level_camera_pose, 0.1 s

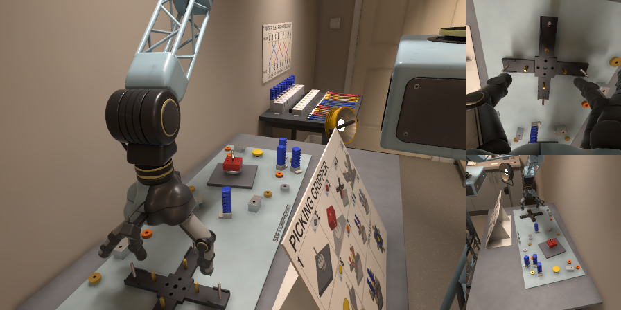R -131 403 410, 1 100 0, -96 1 29, 115, tips 0 -70 176, 30 124 157, 0 68 178, -30 125 157. Camera 505, -2 43 90, 100 4 0
R467601352501600500404501529115t500500500i500500500m500500500r500500500

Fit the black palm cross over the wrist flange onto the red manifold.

R467604353501600500404501529116t500499500r500499501
